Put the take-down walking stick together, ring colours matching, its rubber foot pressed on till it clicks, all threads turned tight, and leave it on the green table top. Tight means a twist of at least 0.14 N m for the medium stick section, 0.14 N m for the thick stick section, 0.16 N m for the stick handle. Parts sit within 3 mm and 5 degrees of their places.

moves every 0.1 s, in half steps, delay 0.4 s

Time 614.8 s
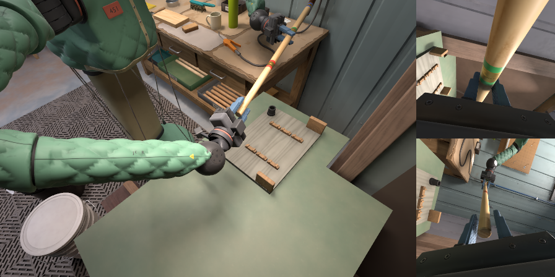C553 R513614369551501586449419530033e377550296 L571617460549500413500400500025e523562621

R496496500440500399500
R496498500442500399500e490554502
R498496498442498401500
R498498500442498403500
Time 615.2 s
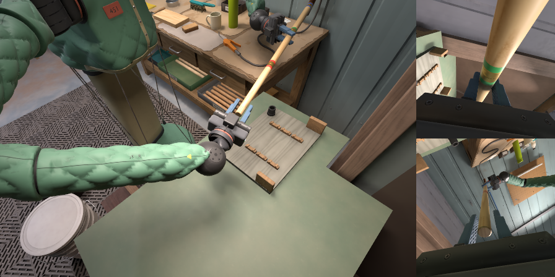C553 R513614369550501586414490550033e372561295 L571617460549500413500400500025e523562621

R496498500442500401500e494554506
R496498500442500399500
R496496500442498399500
R498498500444498403500e502552510
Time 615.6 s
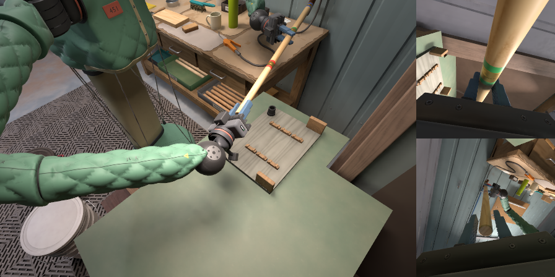C553 R513614369550502586436568536033e368571295 L571617460549500413500400500025e523562621

R498498500444500401500
R498498500442500399500
R496498500442500401500e500552512
R496496500442498399500
